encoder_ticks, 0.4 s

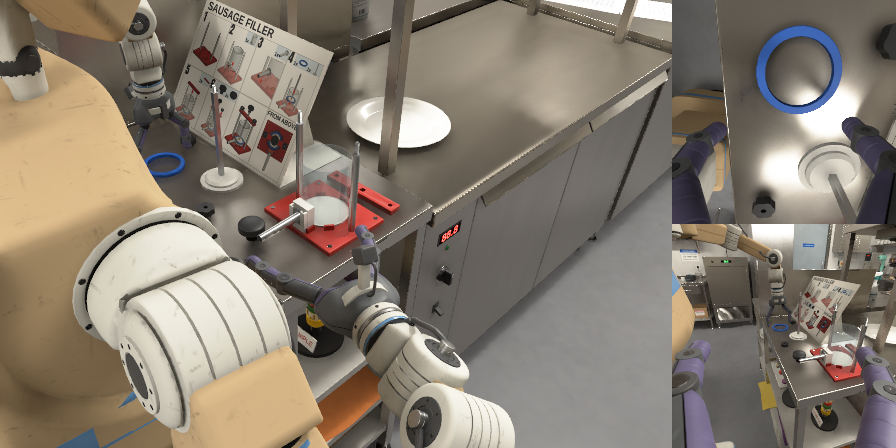R joints -4 48 -6 139 -44 14 146, 261 -90 278, 18 98 -7, 98 -19 -3, 126, tips 0 -74 146, 0 74 147. L joints 94 70 -118 83 -62 4 -64, 353 540 55, 6 0 -100, 98 21 6, 104, tips 0 60 146, 0 -60 147. Torso joints 631. Base. Camera -97 -548 778, 51 59 -62, 78 -63 4
2002,2591,1978,3634,1542,2212,3705,126,0,-74,146,0,74,147,3122,2839,700,2990,1341,2089,1324,104,0,60,146,0,-60,147,631,0,0,2048

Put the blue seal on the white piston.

2000,2591,1979,3636,1543,2212,3704,126,0,-74,146,0,74,147,3067,2746,679,2736,1342,2212,1295,104,0,60,146,0,-61,147,632,0,0,2048
